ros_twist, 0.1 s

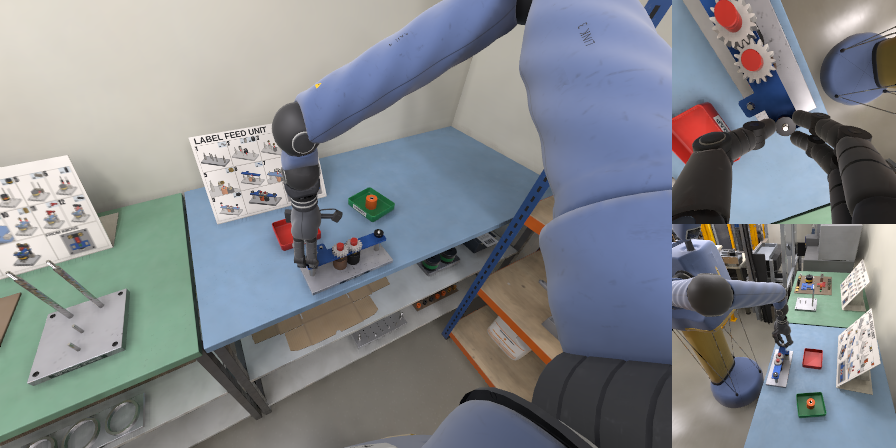R 602 -112 105, -1 0 -100, -92 40 1, 19, tips 0 -22 176, 15 20 177, -15 20 177. Base. Camera 135 -31 674, 68 -23 -70, -32 -95 0

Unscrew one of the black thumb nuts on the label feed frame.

twist: {linear: {x: 0.002, y: 0.006, z: 0.004}, angular: {x: 0.08, y: -0.01, z: 1.78}}
gripper: {position: 0.005}
thumb: {thumb_x: 0.000, thumb_y: 0.000, thumb_z: 0.000}
index: {index_x: 0.000, index_y: 0.000, index_z: 0.000}
middle: {middle_x: 0.000, middle_y: 0.000, middle_z: 0.000}
cmd_vel: {linear: {x: 0.000, y: 0.000}, angular: {z: 0.00}}
